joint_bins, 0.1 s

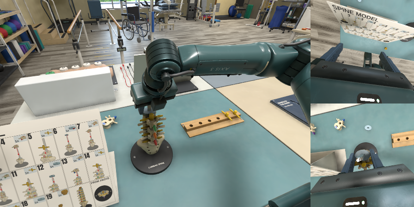R joints 100 41 -89 121 -105 87 76, 452 -118 231, 43 3 -90, 8 -100 1, 44. L joints 148 60 -117 108 -57 106 -135, 361 298 380, 0 0 -100, 0 -100 0, 110. Torso joints 324. Base. Head -18 38. Camera 111 -27 525, 75 -24 -62, -31 -95 0

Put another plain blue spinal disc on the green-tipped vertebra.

130 128 126 128 128 126 129 137 128 128 128 129 128 128 128 255 129 128 128 128 128 128
